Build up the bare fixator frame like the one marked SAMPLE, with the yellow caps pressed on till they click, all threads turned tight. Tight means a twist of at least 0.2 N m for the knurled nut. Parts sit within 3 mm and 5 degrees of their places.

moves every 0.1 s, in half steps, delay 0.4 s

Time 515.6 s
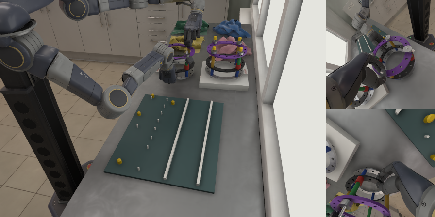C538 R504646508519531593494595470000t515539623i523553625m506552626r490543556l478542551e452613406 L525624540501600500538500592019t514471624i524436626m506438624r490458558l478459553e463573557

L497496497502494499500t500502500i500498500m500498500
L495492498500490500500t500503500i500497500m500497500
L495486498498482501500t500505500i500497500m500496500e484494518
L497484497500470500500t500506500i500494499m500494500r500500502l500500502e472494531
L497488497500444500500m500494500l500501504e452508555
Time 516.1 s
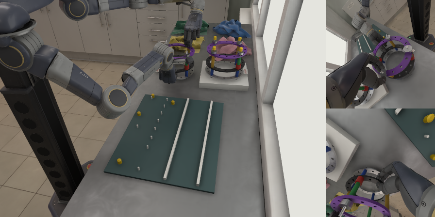C538 R504646508519531593494595470000t515539623i523553625m506552626r490543556l478542551e452613406 L525624540501600501537499593021t514471624i524434626m506437624r490458558l478459553e463573557

L497494497500418500500t501502500i499497499r500503504e426518572
L495498498499404498500r500502504l501501504
L495498498499400498500e412508563
L497498497497402499500r500500502
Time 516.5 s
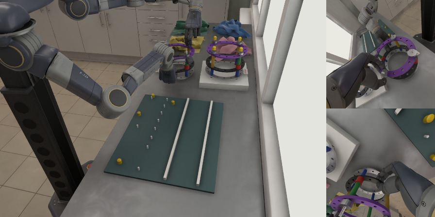C538 R504646508519531593494595470000t515539623i523553625m506552626r490543556l478542551e452613406 L525622540500600501518499598031t514477624i524429626m506431625r490459559l478459554e459572563

L498496496499406498500i500501500r500500502l500500501
L498498496499412498500e458458524
Re502498504 L498498496499420498500r500499501
L497498497497426499500r500499501e489446505
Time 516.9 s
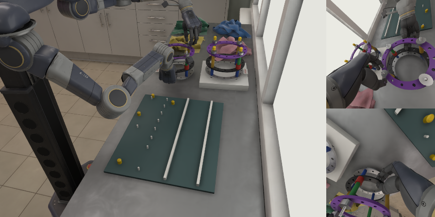C538 R504646508519531593494595470000t515539623i523554625m506552626r490543556l478542551e452614406 L524622541500600501449499586035t515478624i523428625m506428625r490461564l479461559e441575579

Re501494502 L497498497497428499500e504476498
L497500497499426498500e517518493
L499498498500426500500e528544490
L501504497499438498500
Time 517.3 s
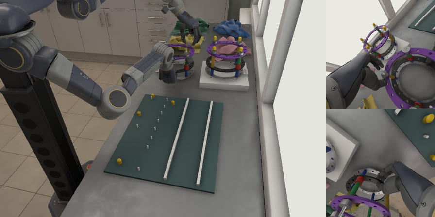C538 R504646508519531593494595469000t515539623i523554625m506553626r490543556l478542551e452614406 L525622541500600501408500538035t515478624i523429625m506428625r490460565l478461559e431566584

L499514498500456500500
L497510499500476500500
hold
hold
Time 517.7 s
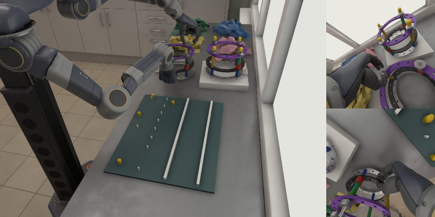C538 R504646508519531593494595470000t515539623i523553625m506552625r490543556l478542551e452614406 L524622540500600500401500486035t515478624i523429625m506428625r490460566l478461559e433567583

hold
L495498498
hold
L495500498
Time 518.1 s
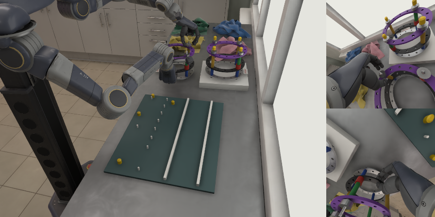C538 R504646508519531593494595470000t515539623i523553625m506552626r490543556l478542551e452614406 L524624540501600500404501471035t515478624i523429625m506428625r490460566l478461559e436569582

hold
hold
hold
Lt500496500i500504500m500504500
hold
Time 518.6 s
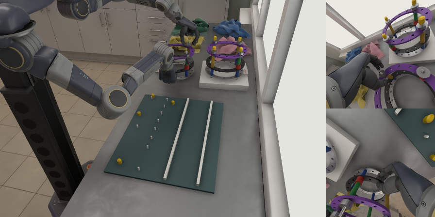C538 R504646508519531593494595470000t515539623i523553625m506552626r490543556l478542551e452614406 L524625540501600500404501471035t515478624i523429625m506428625r490460566l478461559e436569582

Li500504500
Lt500497500i500504500m500504500
Lt500497500i500504500
Lt500497500i500504500m500504500
Lt500497500i500504500m500504500
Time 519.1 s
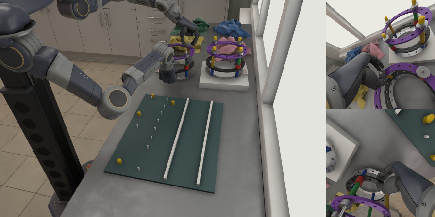C538 R504646508519531593494595470000t515539623i523553625m506552626r490543556l478542551e452614406 L524625540501600500404501471028t515475624i523432625m506432625r490460566l478461559e436569582

Lt500502500i500504500
Lt500499500i501500500m500499500
Lt501485496i499505498m500505498r500500499l501500499
Lt503471490i498512496m499511495r500500497l501500497
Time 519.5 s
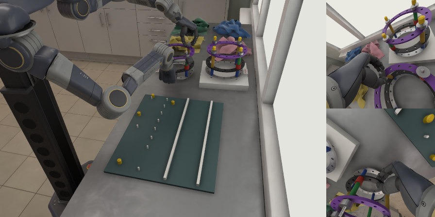C538 R504646508519531593494595470000t515539623i523553625m506552626r490543556l478542551e452614406 L524625540501600500404501471021t515472624i523437625m506436625r490460566l478461559e436569582

Lt504463484i497517493m499517492
L497498499500510500500t504466484r500500497
L499500498500528500500t504465484i497518493m500517492r500500497l500500498
L499500498500540500500l500500498
L497500499500542500500t502466484r500500497l501499498
L497500499502542499500m499516493r500500497l501499498
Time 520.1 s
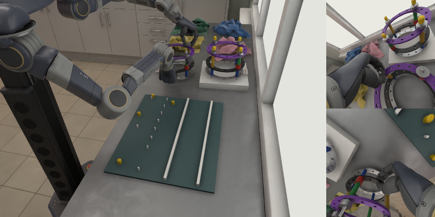C538 R504646508519531593494595470000t515539623i523553625m506552626r490543556l478542551e452614406 L524625540501600500404500471017t515469624i524438625m505437624r490460563l479461557e436569582

L497500499502544499500e487506505
L497500497500544500500t498466484i498519492r500499498l500500498
L497500499500544500500
L497500499500544500500
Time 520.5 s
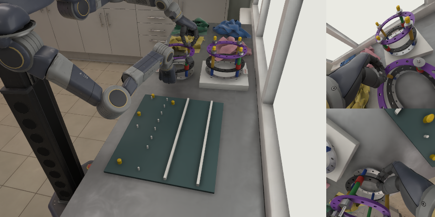C538 R504646508519531593494595470000t515539623i523553625m506552626r490543556l478542551e452614406 L524625540500600500400500496016t519469624i523438625m506438624r490460560l479460555e432571584

L497500499502544499500t496467485r499499499l500499499
L497500499502544499500
L497500499500544500500e519514490
L497500499501544502500t494468485i496517494r500499499l500499499
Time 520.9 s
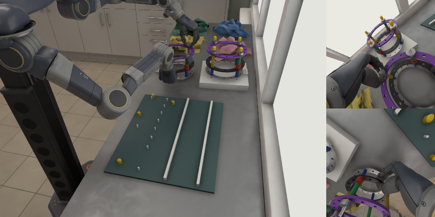C538 R504646508519531593494595470000t515539623i523553625m506552626r490543556l478542551e452614406 L524625540500600500404500529015t520468624i524439625m505439624r491459558l479460552e429573585

L497500499502544499500
L497500499502534499500
L497500499500518500500t492468485i497518493m501516492r500499499
hold
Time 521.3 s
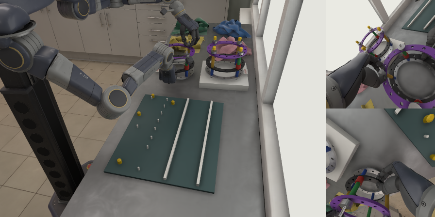C538 R504646508519531593494595470000t515539623i523554625m506552626r490543556l478542551e452614406 L524625540500600500418501558014t521467623i525439625m504438624r490459557l479459552e431578584

hold
Lt497477491i498514495m501513495
L497500499t497492498i499505499m500505499
Lt500501500i500499500m500499500
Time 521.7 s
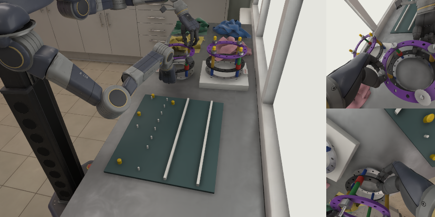C538 R504646508519531593494595470000t515539623i523553625m506552626r490543556l478542551e452614406 L524625540501600500434501575014t521467623i523439625m504438624r490458556l478458551e434580581

Lt499502500i500498500m499498500
Lt499503500i500497500m500496500
Lt499504500i499496500m500496500
Lt496506500i499494500m501494500r500502504l500502504
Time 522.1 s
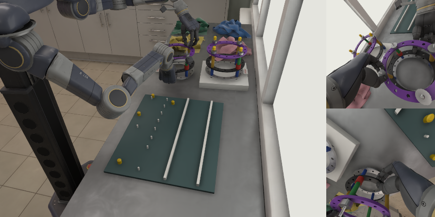C538 R504646508519531593494595470000t515539623i523553625m506552626r490543556l478542551e452614406 L524625540501600500434501575015t522468624i524438626m505438625r490457556l478458551e434580581

Lt495504500i500494500m501496500r500501503l500501503
Lt495503500i500495500m501498500r500502507l501502506
Lt497501501i501496500m501500500r500501504l500501503
Ll500500503
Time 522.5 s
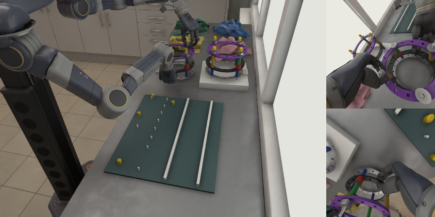C538 R504646508519531593494595470000t515539623i523553625m506552626r490543556l478542551e452614406 L524625540500600500435501576023t521472624i523435625m504433625r490457556l478458551e434580581

Lt499500500r500500504l500501503
Lt499494499i500503500m500502500r500500503
Lt498503500i499500500m500498500l501500502
Lr500500501l501500501
